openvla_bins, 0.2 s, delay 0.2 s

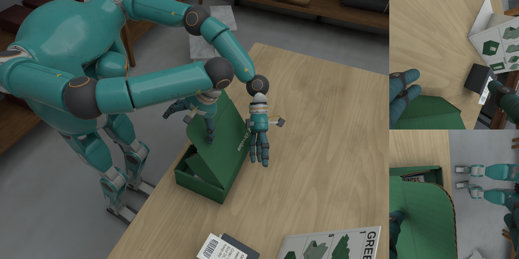R -16 -10 837, -30 51 81, -84 -55 3, 126, tips 0 -75 145, 12 74 146, -12 74 146. L 209 96 907, 4 100 1, 3 1 -100, 88, tips 0 53 146, 12 -52 147, -12 -52 147. Base. Camera 1674, -1 -66 -75

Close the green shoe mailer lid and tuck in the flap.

134 121 136 128 128 128 255 128 128 128 128 128 128 128 128 128 123 130 129 128 129 129 179 128 128 128 128 128 128 128 128 128 128 128 128
